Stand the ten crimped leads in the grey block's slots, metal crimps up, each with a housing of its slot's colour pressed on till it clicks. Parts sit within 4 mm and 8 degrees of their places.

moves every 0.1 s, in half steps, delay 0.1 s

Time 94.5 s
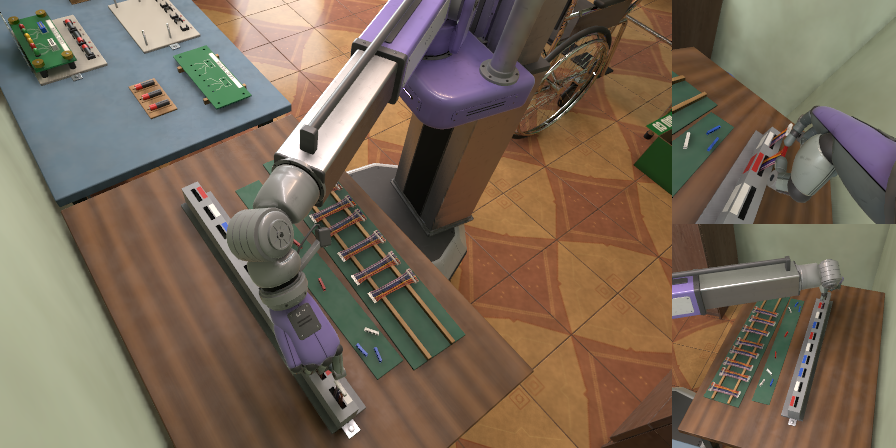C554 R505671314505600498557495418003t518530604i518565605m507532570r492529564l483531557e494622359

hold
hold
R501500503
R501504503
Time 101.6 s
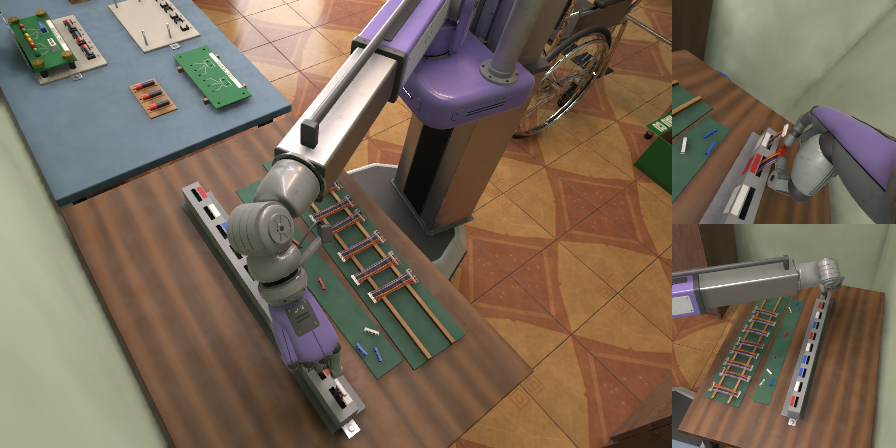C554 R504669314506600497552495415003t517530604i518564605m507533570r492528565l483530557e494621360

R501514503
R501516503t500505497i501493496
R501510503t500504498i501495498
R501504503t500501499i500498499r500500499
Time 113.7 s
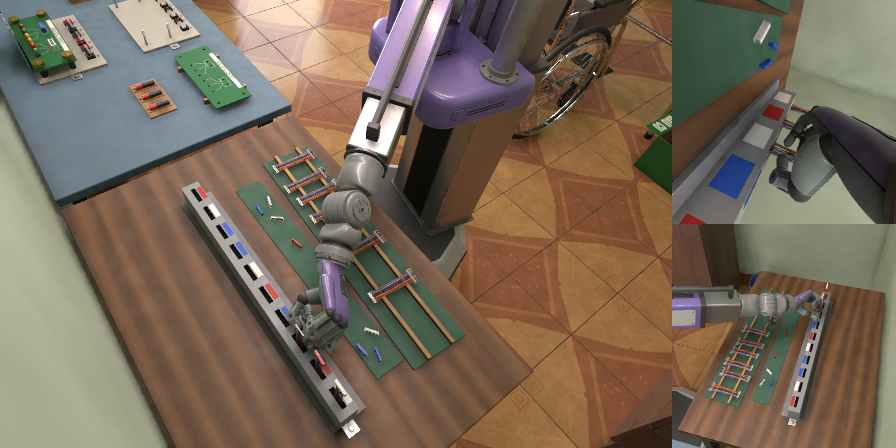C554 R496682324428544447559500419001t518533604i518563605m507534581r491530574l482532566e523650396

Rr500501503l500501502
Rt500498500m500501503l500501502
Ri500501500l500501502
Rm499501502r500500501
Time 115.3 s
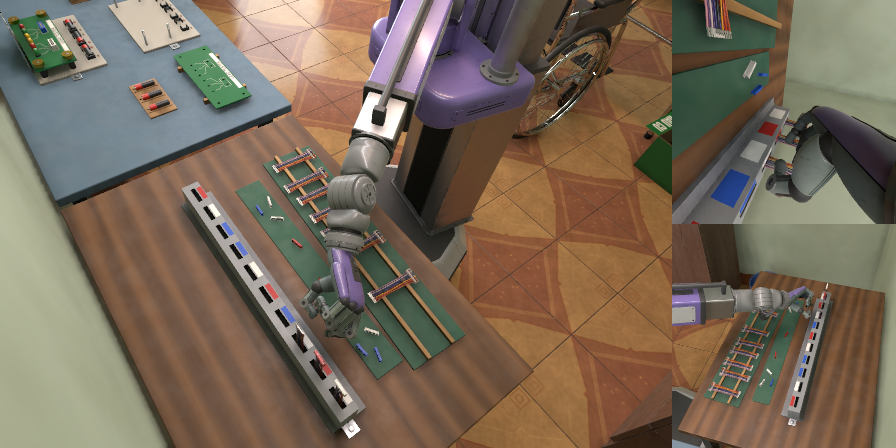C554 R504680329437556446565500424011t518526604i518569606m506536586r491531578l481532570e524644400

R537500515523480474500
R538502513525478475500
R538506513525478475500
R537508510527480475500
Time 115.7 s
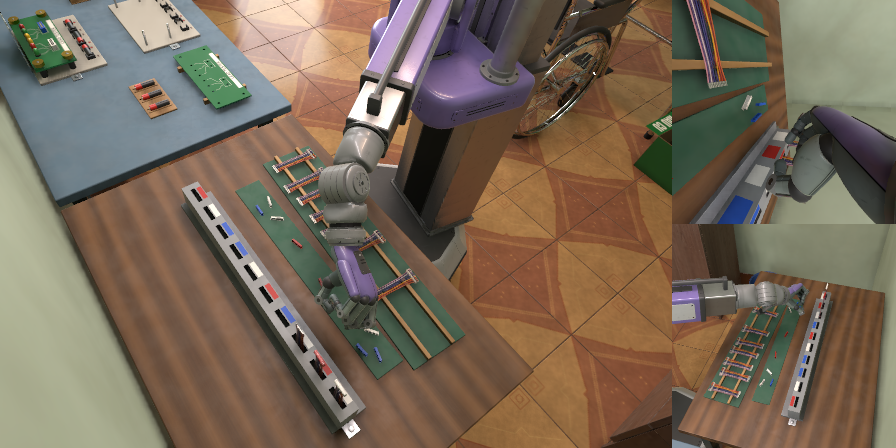C554 R512681332456574449575499434011t518526604i518569606m506536586r491531578l481532570e521638398

R537510508527480477500
R536512506528480478500
R534514505528480478500
R530516504530480479500
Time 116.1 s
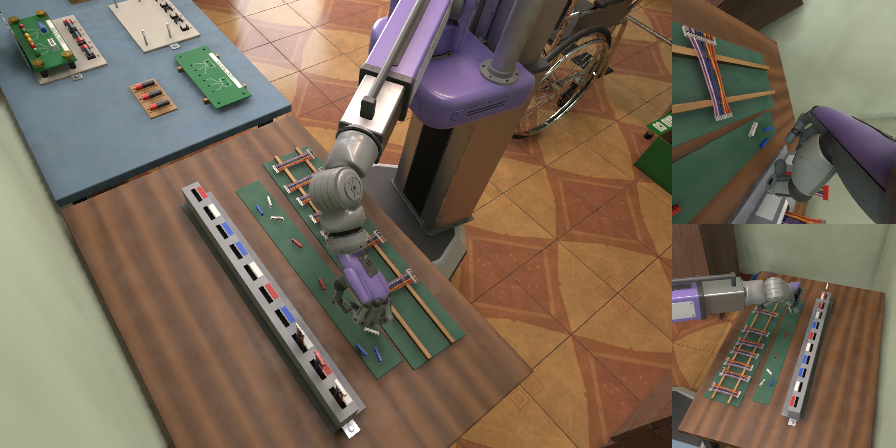C554 R519683334472586457582498443011t518526604i518569606m506536586r491531578l481532570e517635391

R527516503530480480500
R523518501529480482500
R521520501531480483500
R517520499533480484500
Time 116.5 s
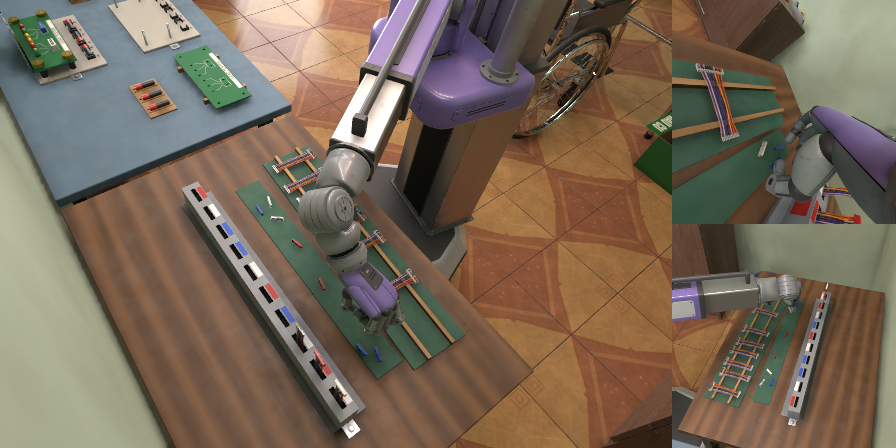C554 R526687335490596474589497455011t518526604i518569606m506536586r491531578l481532570e514636381

R511520497533480484500
R505518497530482487500
R503512499520488492500
hold
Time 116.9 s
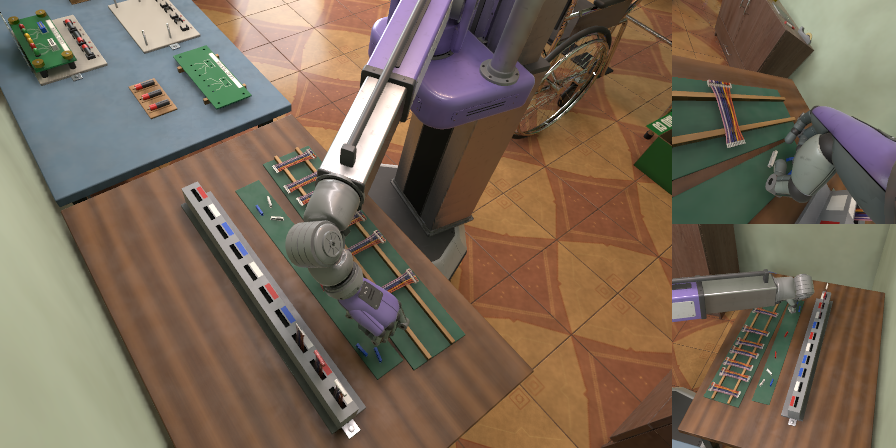C554 R529692335502600495594496466011t518526604i518569606m506536586r491531578l481532570e509639367

hold
hold
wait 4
R497510501500508500500
R497520501501514498500
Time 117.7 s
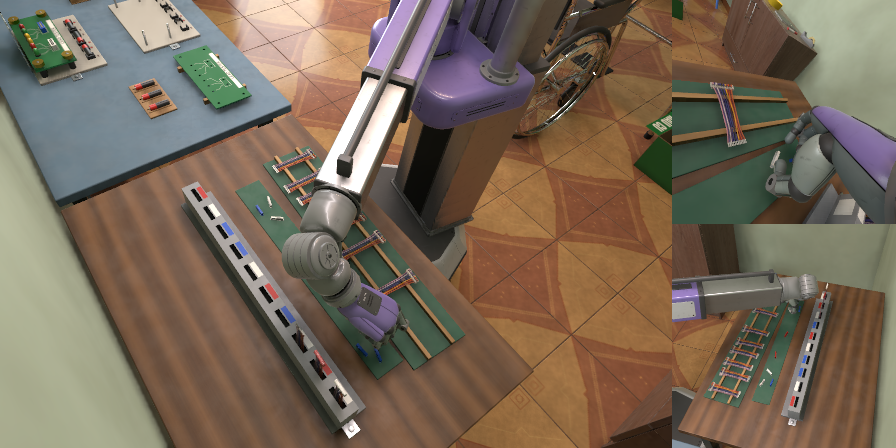C554 R529692335504600499595496468011t518526604i518569606m506536586r491531578l481532570e509640365

R497524501501512498500
R500520500
R500514500
R499508502
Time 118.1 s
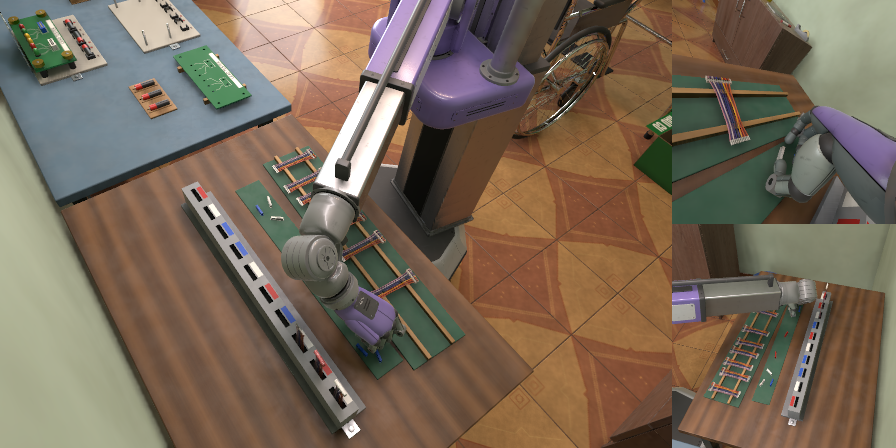C554 R529697335505600499592495462011t518526604i518569606m506536586r491531578l481532570e508644366

hold
hold
Rt500502500i500498500
Rt500505499i500495499
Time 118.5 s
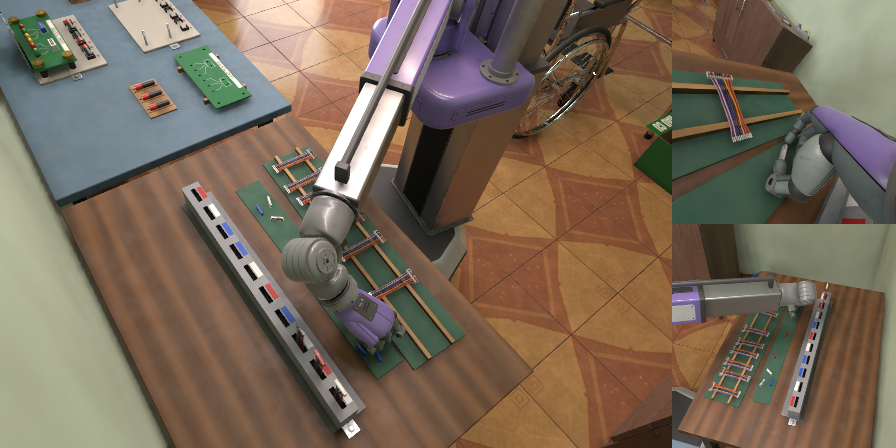C554 R529698335505600499592495462011t518526604i518569606m506536586r491531578l481532570e508645366

Rt500503499i500497499m500500499r500500499l501500500
Rt500499500i500499500m500500501l501500501
Rt500499500i500499500m501500500l501500500
Rt500501499i501496498m501499497r500499496l501499498
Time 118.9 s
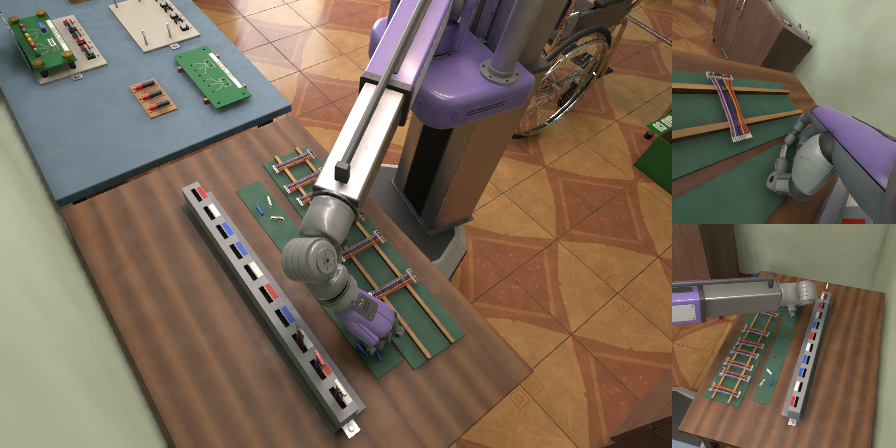C554 R529698335504600499592495462007t518529604i518566605m506536586r491531578l482532570e508645366

Rt500503499i501496498m500498496l501499496
Rm500498496r500499496
Rt500503499i500497499m500498496r500499496l501499496
R501496503m500498496r500499496l501500497
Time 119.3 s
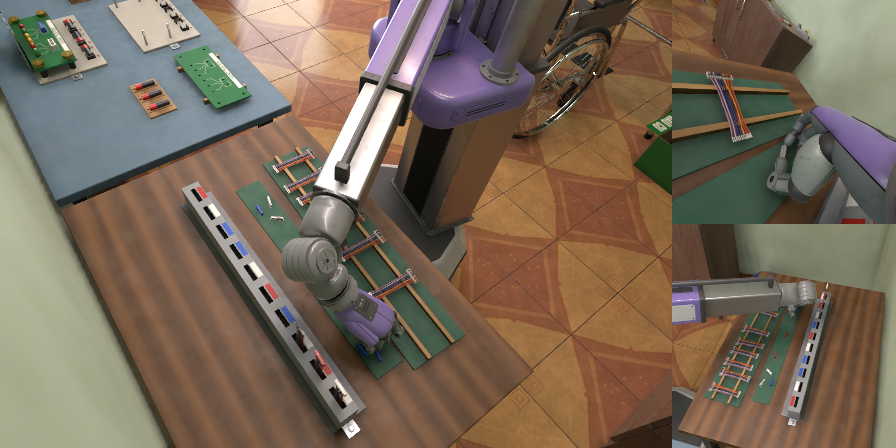C554 R529698335505600499592495462005t518529604i518564604m506534583r492531575l482531567e508645366

Rm500499496r500499496l501500497
Rm500500497r500499496l501500498
hold
Rm500500498r500500497l501500499
hold
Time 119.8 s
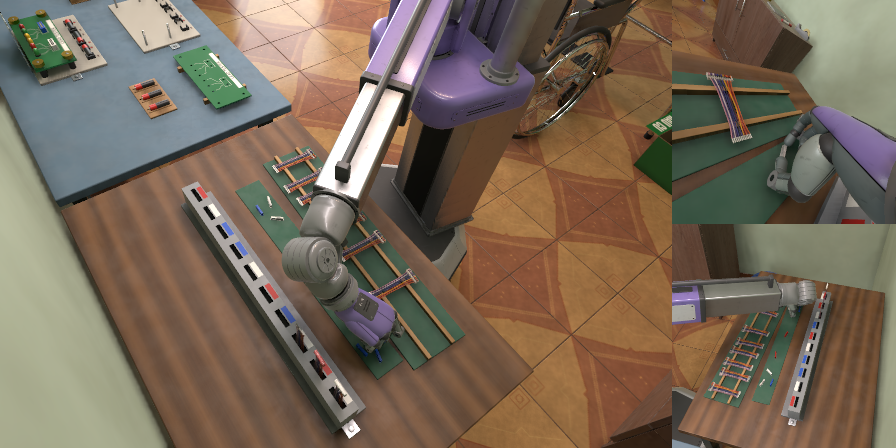C554 R529698335504600499592495462004t518530604i518565605m507533577r492529570l483531562e508645366

hold
R499494502t500504498i501493497m500500499r500500498
R499486502t500507497i502490496m500500498r500500497l501500499
R497472501497504501500t500508496i502490495m500500496r500500496l501500498
R496454501495508503500t500509496i502489495m500499496l501500498
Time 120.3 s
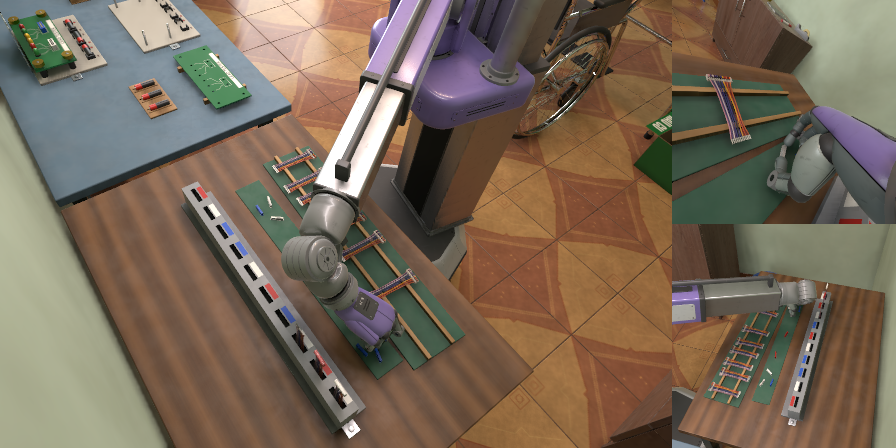C554 R529697335504600499592495462004t518530604i518565605m507533575r492529568l483531561e508644366

R487434500491514503500t500508496i502490495m500499497r500500496l500500498
R477422499485522506500i502491495m500500498
R461414496481530506500t500507497m500500498
R448414493480534510500i501491496
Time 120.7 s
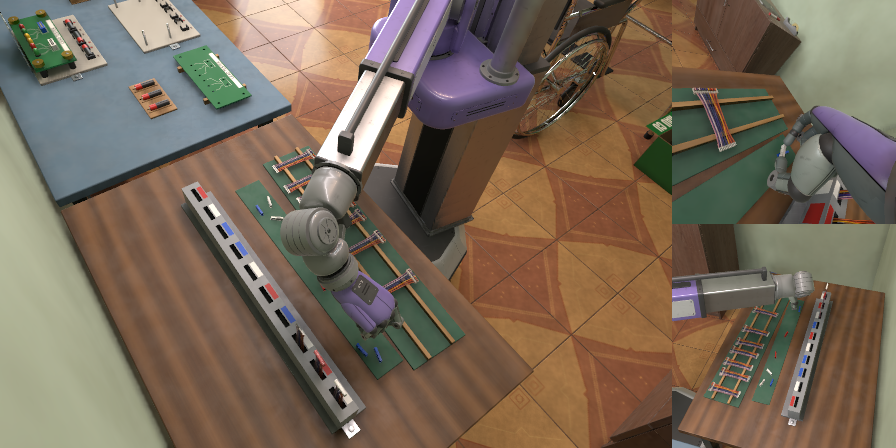C554 R526686334502600493589495455003t518530604i519565605m507532571r492529565l483531557e508635371

R434422489480536510500i501492496
R427434484479534512500t500506497r499500498
R424450481478534514500
R429464480480534515500
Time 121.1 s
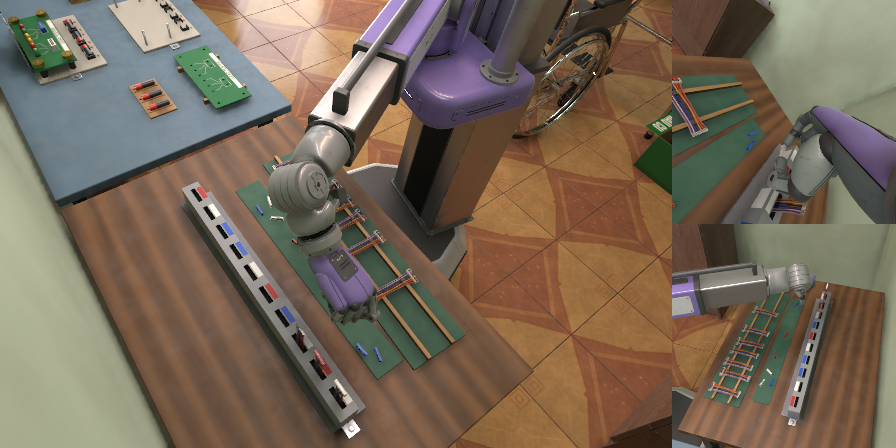C554 R512670331491597479575493434003t518530604i519564605m507532570r492529564l483531557e505623379

R437478481482532515500i501493496
R447490482485530514500t500505497
R461500485487526515500
R472506489490520511500
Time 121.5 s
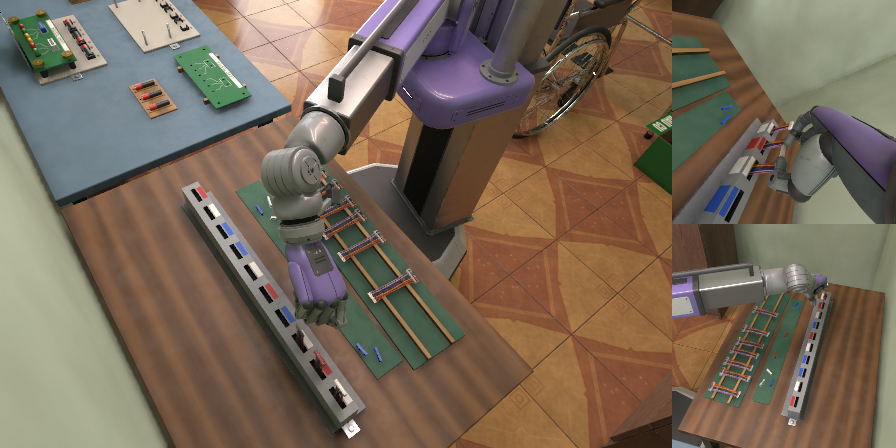C554 R500666327477593472560491421003t518530604i518564605m507532570r492529564l482531557e503620383

R487506494495512509500
R494502498
hold
hold
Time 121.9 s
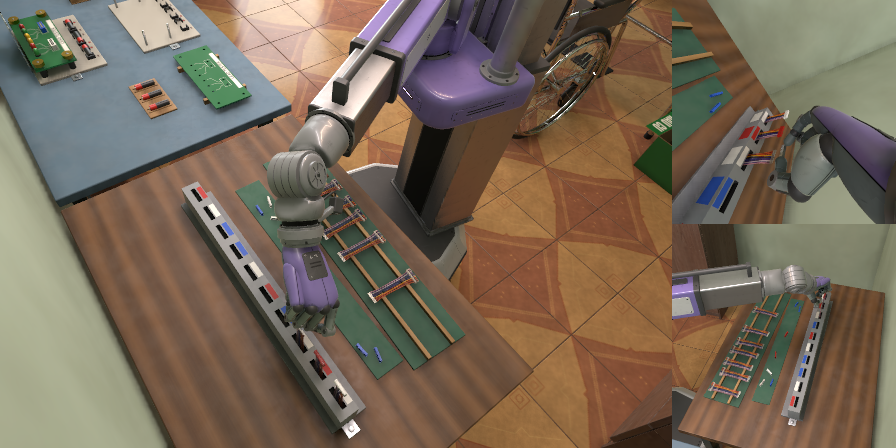C554 R497667325471591471555491417003t518530604i518565605m507532570r492529564l482531557e505622384

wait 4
R501502503494502506500
R503506505487504513500
R504510506482504517500
R503510505481504519500
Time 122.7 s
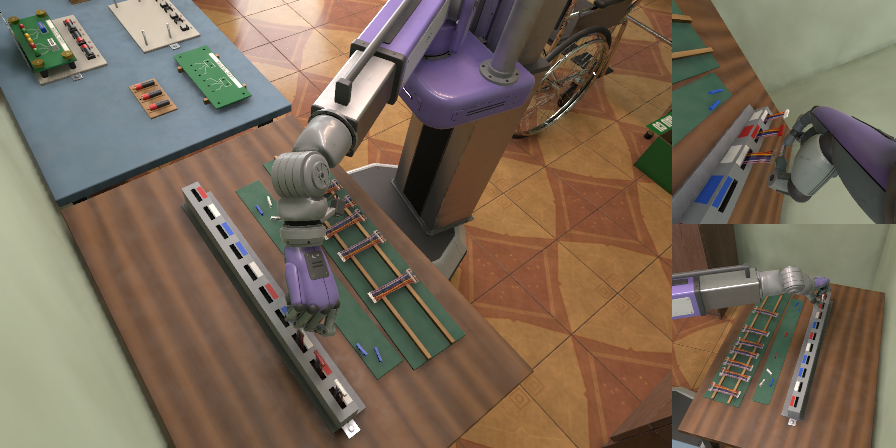C554 R497668325467589468554491417003t518530604i518565605m507532570r492529564l482531557e507624386

R503512503479502525500
R501514503480502529500
R499510502484500522500
R497504501
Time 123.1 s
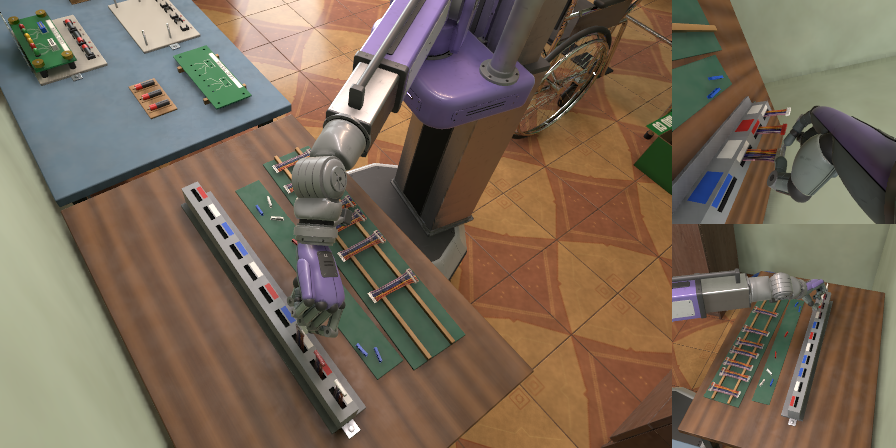C554 R497670325456580459554488417003t518530604i518564605m507532570r492529564l482531557e513630391

R498500499
R498498499
R498498499
Rt499506497i501492496
